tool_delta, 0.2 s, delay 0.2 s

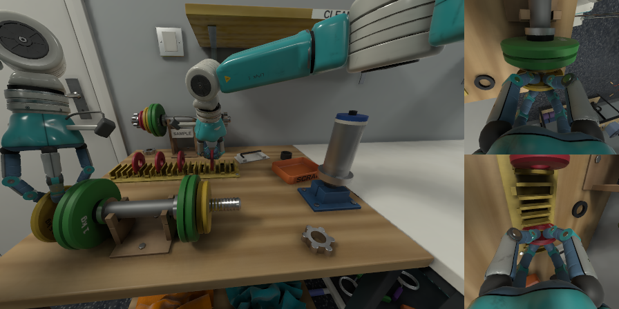R -61 189 431, -4 94 34, 65 -24 72, 10, tips 0 -11 121, 12 0 122, 0 12 122, -12 0 122. L -283 161 205, 1 97 -25, 76 -17 -63, 11, tips 0 12 121, 12 0 122, 0 -12 122, -12 0 122. Base. Head -14 24. Camera 253, 0 40 91, 100 0 0

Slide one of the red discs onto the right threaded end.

R501500498500500500490t500519487i473500480m500473480r527500480 L500501499500500500489t500481488i471501478m499528479r528501480 B500500500
